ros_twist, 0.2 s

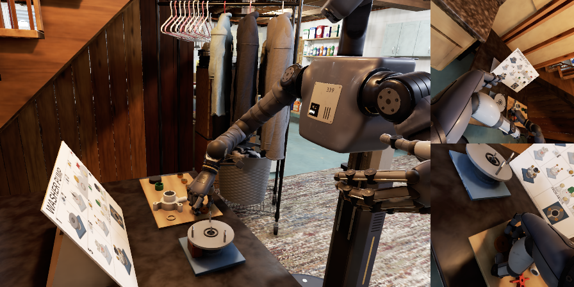R 469 -95 777, 0 0 -100, 75 66 0, 27, tips 16 18 107, 16 77 107, 6 43 75, -10 40 67, -22 39 60. L 353 407 1144, 22 -97 -11, -88 -25 41, 96, tips 15 12 123, 21 -106 124, 4 -106 125, -13 -107 122, -28 -104 102. Base. Camera 696 717 1281, -29 -91 -29, -95 30 3

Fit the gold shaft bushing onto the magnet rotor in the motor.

right_twist: {linear: {x: -0.004, y: 0.000, z: -0.022}, angular: {x: 0.00, y: 0.00, z: 0.00}}
right_gripper: {position: 0.027}
right_thumb: {thumb_x: 0.000, thumb_y: 0.000, thumb_z: 0.000}
right_index: {index_x: 0.000, index_y: 0.000, index_z: 0.000}
right_middle: {middle_x: 0.000, middle_y: 0.000, middle_z: 0.000}
right_ring: {ring_x: 0.000, ring_y: 0.000, ring_z: 0.000}
right_little: {little_x: 0.000, little_y: 0.000, little_z: 0.000}
left_twist: {linear: {x: 0.000, y: 0.000, z: 0.000}, angular: {x: 0.00, y: 0.00, z: 0.00}}
left_gripper: {position: 0.096}
left_thumb: {thumb_x: 0.000, thumb_y: 0.000, thumb_z: 0.000}
left_index: {index_x: 0.000, index_y: 0.000, index_z: 0.000}
left_middle: {middle_x: 0.000, middle_y: 0.000, middle_z: 0.000}
left_ring: {ring_x: 0.000, ring_y: 0.000, ring_z: 0.000}
left_little: {little_x: 0.000, little_y: 0.000, little_z: 0.000}
cmd_vel: {linear: {x: 0.000, y: 0.000}, angular: {z: 0.00}}
